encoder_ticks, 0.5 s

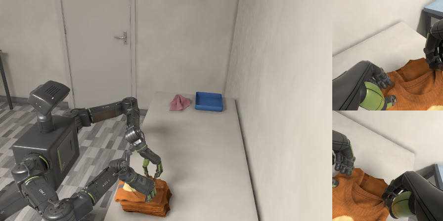R joints 98 44 -92 115 64 -68 81, 500 -93 897, -1 24 -97, 100 1 -1, 0, tips 16 48 120, 21 56 124, 4 57 124, -12 55 121, -28 56 109. L joints 99 33 -94 110 62 -70 89, 504 30 893, -1 -24 -97, -100 -1 1, 22, tips 15 -28 125, 21 -65 125, 4 -65 125, -12 -66 121, -28 -67 109. Torso joints 286. Base. Camera 671 -1021 1827, -9 88 -47, 99 12 4
3165,2547,999,3352,2780,1274,2970,0,16,48,120,21,56,124,4,57,124,-12,55,121,-28,56,109,3171,2418,984,3301,2755,1247,3065,22,15,-28,125,21,-65,125,4,-65,125,-12,-66,121,-28,-67,109,286,0,0,2048

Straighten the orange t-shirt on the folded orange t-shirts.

3168,2548,1001,3352,2785,1272,2967,0,17,55,117,21,50,121,4,54,123,-12,55,121,-28,56,109,3168,2416,985,3286,2757,1253,3052,38,15,-19,125,21,-74,125,4,-74,125,-12,-75,122,-28,-76,110,286,0,0,2048
